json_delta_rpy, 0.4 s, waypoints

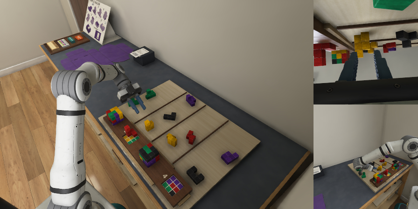R 526 104 81, -21 -83 -51, 97 -24 0, 28. Camera 89 -397 725, 54 49 -69, 62 -78 -6

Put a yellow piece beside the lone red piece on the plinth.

{"arm": {"position": {"x": -8.2, "y": -21.3, "z": 24.2}, "rotation": {"roll": 18.3, "pitch": -4.4, "yaw": -0.5}, "grip": 0.43}}
